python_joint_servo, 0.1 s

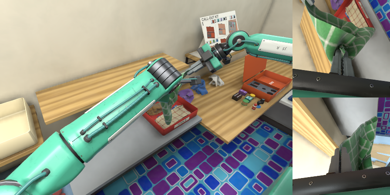R joints 164 48 -143 102 -33 48 -61, 585 -239 1260, 50 55 -67, -86 19 -48, 2. L joints 126 25 -86 102 97 -63 -52, 550 -62 1259, 52 -52 -68, -44 52 -73, 3. Torso joints 541. Base. Camera 183 281 1605, 64 -46 -61, -58 -81 -1
right.servo_j([2.867, 0.839, -2.504, 1.778, -0.574, 0.839, -1.060])
right.gripper.move(0.002)
left.servo_j([2.205, 0.436, -1.506, 1.775, 1.698, -1.103, -0.916])
left.gripper.move(0.003)
torso.move(0.541)
base.move(0.000, 0.000, 0.000)

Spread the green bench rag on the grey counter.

right.servo_j([2.875, 0.797, -2.463, 1.742, -0.665, 0.939, -0.990])
right.gripper.move(0.000)
left.servo_j([2.170, 0.453, -1.504, 1.796, 1.687, -1.057, -0.908])
left.gripper.move(0.000)
